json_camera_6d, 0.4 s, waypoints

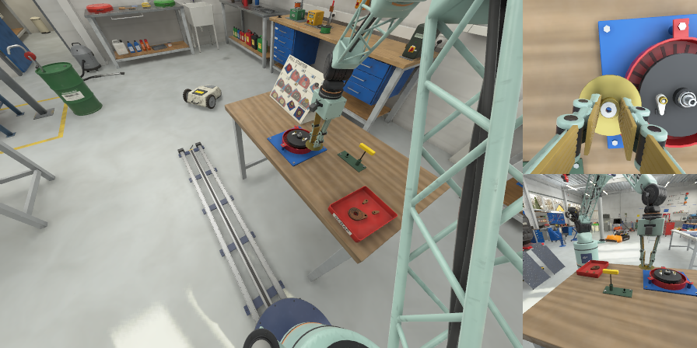R 274 -169 881, 0 63 78, -33 -74 59, 27. Base. Camera 696, 0 -62 -78
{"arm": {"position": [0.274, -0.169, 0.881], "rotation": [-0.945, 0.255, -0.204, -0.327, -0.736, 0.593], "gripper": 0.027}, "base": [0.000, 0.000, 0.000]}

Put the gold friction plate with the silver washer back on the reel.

{"arm": {"position": [0.228, -0.241, 0.922], "rotation": [-0.770, 0.499, -0.397, -0.638, -0.607, 0.474], "gripper": 0.000}, "base": [0.000, 0.000, 0.000]}
